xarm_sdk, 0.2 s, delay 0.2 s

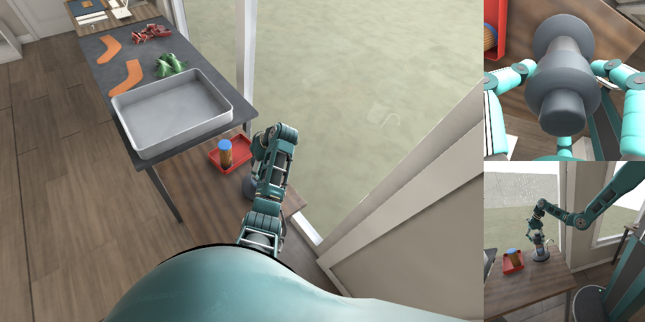R 542 -205 165, -1 1 -100, -96 -29 1, 76, tips 0 -47 152, 38 22 152, -41 24 152. Base. Head -14 55. Camera 100 -18 875, 56 -14 -82, -24 -97 0
arm.set_servo_cartesian([542.3, -204.6, 164.6, 179.6, 0.4, -73.2])
arm.set_gripper_position(439)
arm.move_thumb(0.0, -47.2, 152.3)
arm.move_index(38.5, 22.2, 152.3)
arm.move_middle(-41.5, 23.9, 152.4)
base.move(0.0, 0.0, 0.0)
head.move(-13.9, 55.0)

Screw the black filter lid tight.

arm.set_servo_cartesian([543.8, -204.0, 165.4, 179.9, 0.0, -98.0])
arm.set_gripper_position(481)
arm.move_thumb(0.0, -51.3, 152.3)
arm.move_index(41.0, 23.5, 152.5)
arm.move_middle(-45.0, 25.8, 152.5)
